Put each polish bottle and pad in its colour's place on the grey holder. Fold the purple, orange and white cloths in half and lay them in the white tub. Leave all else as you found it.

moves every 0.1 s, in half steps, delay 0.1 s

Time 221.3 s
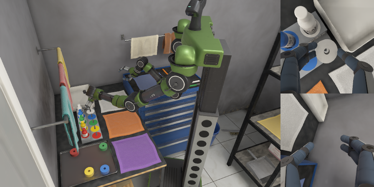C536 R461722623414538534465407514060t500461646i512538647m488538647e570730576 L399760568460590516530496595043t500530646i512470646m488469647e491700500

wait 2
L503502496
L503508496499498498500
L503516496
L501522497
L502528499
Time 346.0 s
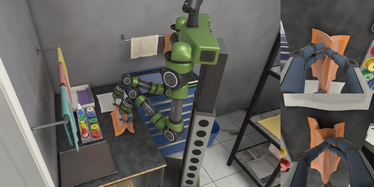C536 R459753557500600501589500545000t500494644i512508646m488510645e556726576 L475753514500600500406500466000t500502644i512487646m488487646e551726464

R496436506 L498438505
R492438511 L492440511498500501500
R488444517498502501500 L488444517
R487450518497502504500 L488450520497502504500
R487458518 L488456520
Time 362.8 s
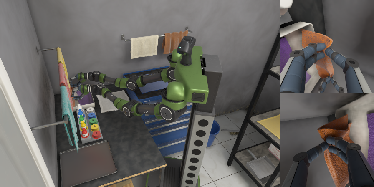C536 R349749624418556487555583509000t500495644i512506646m488509644e487730604 L365748580417556497444417498000t500503645i512488645m488488645e486732524

R528512506501500488500 L528512506501496488500
R528514506503500487500 L526514507501496488500
R526514507503500487500 L526516507500496487500
R526514507504500485500 L525516505502496486500
R525514505502500486500 L525514505502494486500
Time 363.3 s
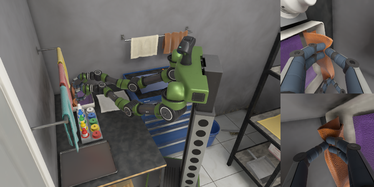C536 R354752625423563488562578510000t500495644i512506646m488509644e489735605 L370752582422562495438422496000t500503645i512488645m488488645e488733525

R525514505504502485500 L525514505502494486500
R525516505504502485500 L523516506501496484500
R525518505503502483500 L523518506501496484500
R523518506503502483500 L522518504503498483500
R522518504503504483500 L522518504503496483500
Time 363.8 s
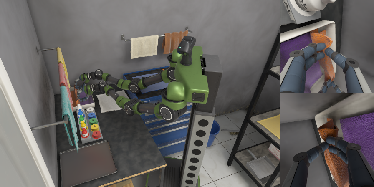C536 R358756627430571489570570511000t500495644i512506646m488509644e491737605 L375756584430571493430429493000t500503645i512488646m488488645e488731527

R520516504503504483500 L520516504502496481500
R516512501503504483500 L517512503501496484500
R512508501502504486500 L513508500502498486500
R509504500 L511506499
hold
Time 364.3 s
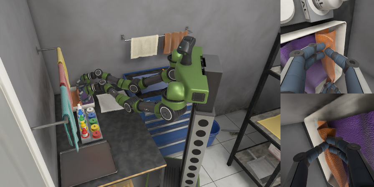C536 R362760629439579492578561510000t500495644i512506646m488509644e491737605 L378760585439579492422438491000t500503645i512488646m488488645e488728529

R504498498
hold
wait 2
R500496496 L499498494
R497496495501502502500 L496498493501500502500
R492496493502504504500 L491496491500502504500
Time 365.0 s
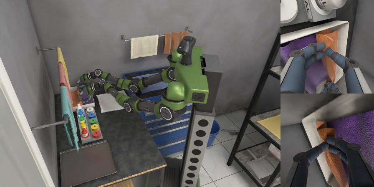C536 R362761629441580493580560510000t500495644i512506646m488509644e491737605 L379761586440580493421440491000t500503645i512488646m488488645e487727529

R489496492501506506500 L491496491500504504500
R487496491501508506500 L488496490500504504500
R487494491499508507500 L487496491500504504500
R485494492499508507500 L486496489499504507500
R485494492499508507500 L486496489499504507500
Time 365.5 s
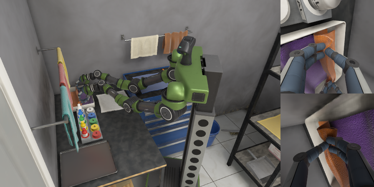C536 R359761628438578495578562507000t500495644i512506646m488509644e490736603 L376761585438578494422438492000t500503645i512488646m488488645e487727528

R485496492501508506500 L486498489499506507500
R487494491501508506500 L486496489
R489494492501506506500 L488496490500504504500
R492494493 L494496492
L497496495502502504500
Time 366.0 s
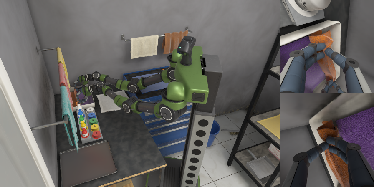C536 R356760627434575498575566503000t500495644i512506646m488509644e489735602 L372760583435575495425434495000t500503645i512488646m488488645e485728527

R500496496501502502500
hold
hold
L504498496
hold
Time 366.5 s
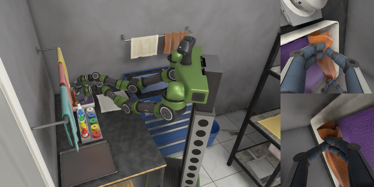C536 R355760626433574499574567502000t500495644i512506646m488509644e488735601 L371760583433574497426433495000t500503645i512488646m488488645e485728526

hold
hold
R505496497
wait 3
R506496499499500498500 L507496496499500498500
R509496500500498496500 L511496499500498496500
R515494504499496494500 L514496502499496494500
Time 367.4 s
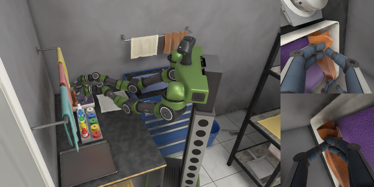C536 R355760626433575499574567502000t500495644i512506646m488509644e489735601 L372760583434575496426433495000t500503645i512488646m488488645e485728526

R518494504501494493500 L518496504501496493500
R521496507500494491500 L522496504500494491500
R521496507501492488500 L522494504502494490500
R521496507501492488500 L522494504501494488500
R521494505501492488500 L521496503501494488500
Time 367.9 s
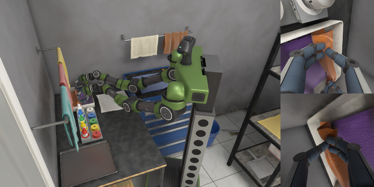C536 R358760628438578497578562505000t500495644i512506646m488509644e489735603 L375760585438578494422438493000t500503645i512488646m488488645e486726528

R518496504500494491500 L520496504500496491500
R514496502499496494500 L516496501501496493500
R510498502500498496500
R506498499
hold
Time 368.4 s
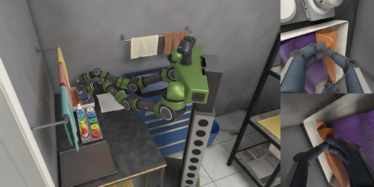C536 R361760629443582494581557508000t500495644i512506646m488509644e489734605 L378760586443582493419443490000t500503645i512488646m488488645e486723530

hold
R505498497502498499500t500524484i500479488m500482491 L508498498501500497500t500474482i500523489m500522490
R508498498501498497500t500512493i500490495m500491497 L511496499t500488492i500514495m500513496
R511496499502500495500t500494500i500505500m500503501 L513496500502500495500t500507499i500501500m500501500
R512494501t500490502i500507501m500504502 L513494498502500495500t500511501i500499501m500499501
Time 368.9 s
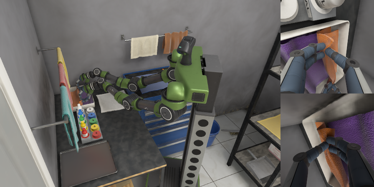C536 R362760629444583494582556509000t500495644i512507646m488509645e489734605 L379760586444583493418444490000t500504645i512488646m488488646e486723530

R512492501502500495500t500483502i500514501m500511502 L513494498501500493500t500517501i500491501m500491501
R512492501501500493500t500489502i500509501m500507502 L511492499t500512501i500495501m500494501
R511490499t500490500i500510500m500509500 L511488499502500495500t500511500i500491500m500490500
R513486498499500494500t500497500i500504500m500504500 L513486498502500495500t500503500i500496500m500496500
R513482500501502493500t500494500i500507500m500507500 L515484499501500493500t500506500i500492500m500493500
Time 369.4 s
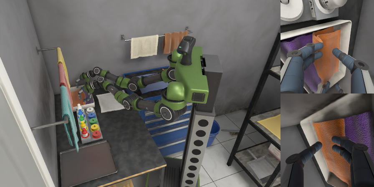C536 R364759630448585495585552509024t500479645i512520647m488519647e489734605 L381759587448585494416447489024t500522645i512481647m488481646e486723530

R516480501502504490500t500496500i500504500m500505500 L515482499500500491500t500503500i500495500
R516476501501504488500t500494500i500507500m500507500 L517476503501500488500t500506500i500493500m500493500
R516472501501502488500t500497500i500504500m500504500 L518470500503500487500t500503500i500496500m500496500
R518468500502502490500t500495500i500505500m500505500 L520466499502500490500t500505500i500495500m500494500
R519466502501504493500 L518466500503500492500m500496500
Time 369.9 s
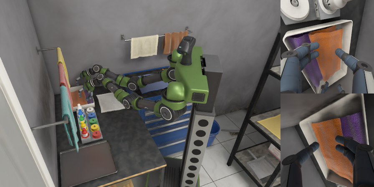C536 R367755630454589496588546508037t500472645i512527647m488527647e488732605 L384755588454589494412454489037t500528645i512473647m488473647e486722531

R513474500 L515476499t500503500i500497500
R509484500501502497500 L508484498
Ri500501500
hold
R503498496
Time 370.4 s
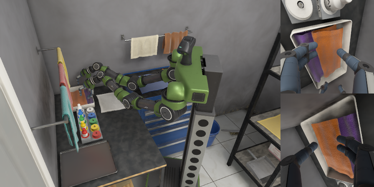C536 R369751631456590497590544507043t500469645i512530647m488530647e488732605 L385751588457590495411456489044t500531645i512470647m488470647e486721531

hold
R503498492 L505496493
R501498484501498497500 L510492488499500498500
R502498472500496496500t500499500m500501500 L516486483
R501498462501496493500 L521478478499498498500
R501498448502494490500i500501500 L528472470501498497500t500501500i500499500m500499500
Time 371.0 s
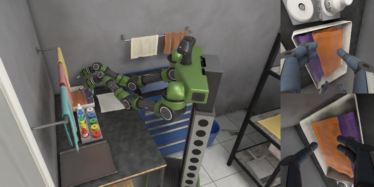C536 R369751629458591497590542508044t500469645i512530647m488530647e487731605 L386750587457590495410457489044t500531645i512470647m488470647e486723531

R500498437501492488500 L532466466500496496500
R501498430503492487500t500499500m500501500 L537462461500496496500
R500498424502492486500i500501500 L537460459499496494500t500501500i500499500
R499498422502492486500t500499500i500501500m500501500 L541462457t500501500i500499500m500499500
R499498422502490486500m500501500 L541464452502498495500
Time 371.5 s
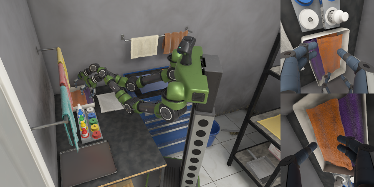C536 R368752617465594496593535513046t500468645i512531647m488531647e485730599 L393744580460591494410459487046t500532645i512469647m488469647e488730528

R500504424502490486500t500499500i500501500m500501500 L543470452502496495500
R502510425503490487500m500501500 L544474449
R504520428503492487500t500499500i500501500m500501500 L545478448500496496500t500501500i500499500m500499500
R505532435504492489500i500501500 L544480449500498496500
R506536441502494490500t500499500i500501500m500501500 L542480450500498496500
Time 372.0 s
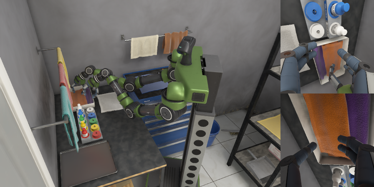C536 R368754601475597495595525519048t500467645i512532647m488532647e481726592 L401738571463593494409462484047t500533645i512469647m488468647e491738525

R505540448502494490500 L537482454500498496500
R506538459501494493500 L534484456t500501500i500499500
R505538470502494495500 L532486461498498496500
R503536483 L528488466
R502534490501498497500 L524488472499498498500
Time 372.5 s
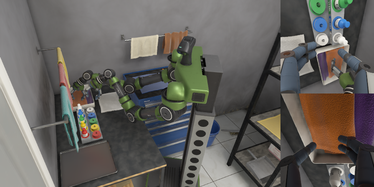C536 R369762591482598495595519524049t500466645i512532647m488532647e481726588 L409734561465594494408465483049t500534645i512468647m488468647e493743521

R502526495501498497500 L518490478501498497500
R503520496 L514492484
R504514498 L510494488
R504512498
R504508498
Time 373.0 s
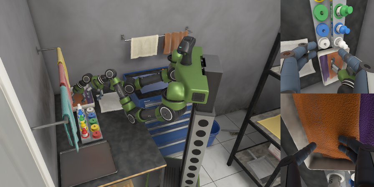C536 R369768590484599496595517526049t500466645i512532647m488532647e480726587 L413733557467594494408466482049t500534645i512467647m488468647e494745520

R504508498
R504506498
R504506498i500501500m500501500
hold
hold
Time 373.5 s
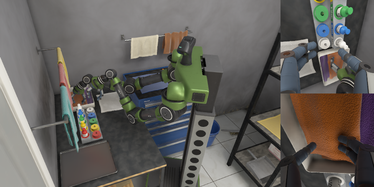C536 R369770591484599496595517526049t500466645i512532647m488532647e481726587 L413733557467594494408466482049t500534645i512467647m488468647e494745520

hold
hold
Ri500502500m500502500
hold
L500498500
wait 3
R506502499500498500500
R511504499500496500500m500502501
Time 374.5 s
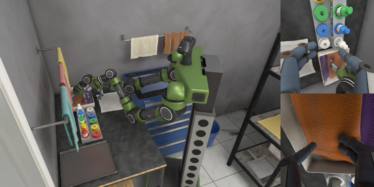C536 R369770590484599496595517526049t500466645i512533646m488533646e481726587 L413733557467594494408466482049t500534645i512467647m488468647e494745520

R513504500i500502501
R516502501500496500500
R516502501500496500500m500503501
R513502500500494500500i500503501
R513502500
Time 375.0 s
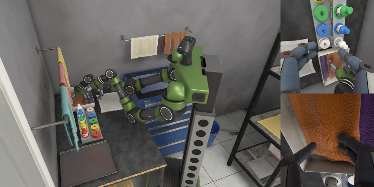C536 R371770591484599495594517528049t500466645i512532647m488532647e482728588 L413733557467594494408466482049t500534645i512467647m488468647e494745520

R513502500500496500500
Rm500503500
R506502499500498500500i500503500
R504502500
hold
Rm500504500
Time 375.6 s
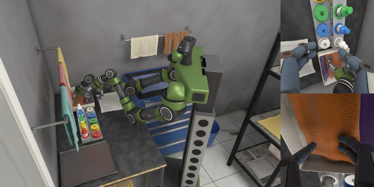C536 R372770591484599495594517531049t500466645i512532646m488533646e483730588 L413733557467594494408466482049t500534645i512467647m488468647e494745520

Ri500504501m500504501
hold
R500502500499502503500
R497502499499504503500
R495502498500506504500i500503500
R495502498498506505500i500502500m500501500 L502500499
R494502496498504505500
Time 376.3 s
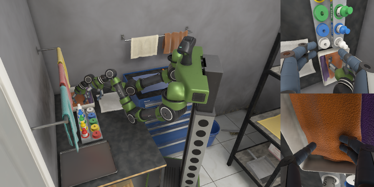C536 R371770591483598495594518529052t500466645i512535647m488536647e483730588 L413733557467594494408466482049t500534645i512467647m488468647e494745520

R494502496498504505500i500499500m500499500
R491502496499504507500
R493502495499504507500m500498500
R494502496499504507500i500498500
R494502496499506507500m500497500
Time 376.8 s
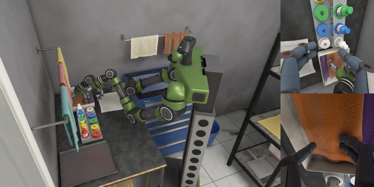C536 R369770590479598494594522526052t500466645i512535647m488535647e483731587 L413733557467594494408466482049t500534645i512467647m488468647e494745520

R494500496497506508500i500498500
R493500495
R493500495499504507500
R493502495499504507500i500499500
R493502495499506507500
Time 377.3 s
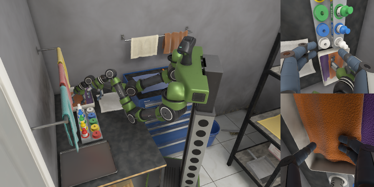C536 R368769590475597494594526522050t500466645i512533646m488533646e484732587 L413733557467594494408466482049t500534645i512467647m488468647e494745520

R493500495499506507500
R493500495499504507500i500499501m500499501
R496500496498504505500
hold
R499502498
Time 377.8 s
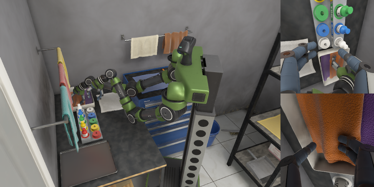C536 R366769589471595494594530519049t500466645i512532647m488532647e484733586 L413733557467594494408466482049t500534645i512467647m488468647e494745520

Ri500501500m500501500
R501502497
hold
Rt500501500
R503496496502498499500
R505490497503498496500t500500501i500499500m500499500
R509484496503496492500t500504499i500496499m500496499
R514480497504496489500t500503500i500497500m500497500
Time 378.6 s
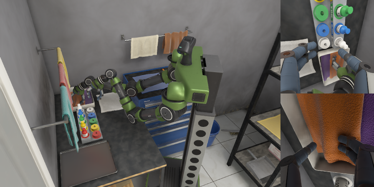C536 R366769589471596495594529519048t500467645i512532647m488532647e484732586 L413733557467594494408466482049t500534645i512467647m488468647e494745520

R523476497503494487500t500507498i500495499m500495499
R530476498504494487500t500502500i500498500m500498500
R536478500504494485500t500506499i500495499m500495499
R538482499504494485500t500501501i500498501m500498501
R538486501504492485500t500504500i500497500m500497500
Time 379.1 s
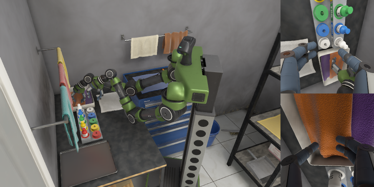C536 R370765589480598496595520523038t500472645i512527646m488527646e483731586 L413733557467594494408466482049t500534645i512467647m488468647e494745520

R538490501504492485500t500511497i500491498m500491498
R535494503504494485500t500502500i500498500m500498500
R532498502504496487500t500507498i500494499m500494499
R526500503504496489500t500496502i500502501m500503501
R521500501503496492500i500502501m500502501
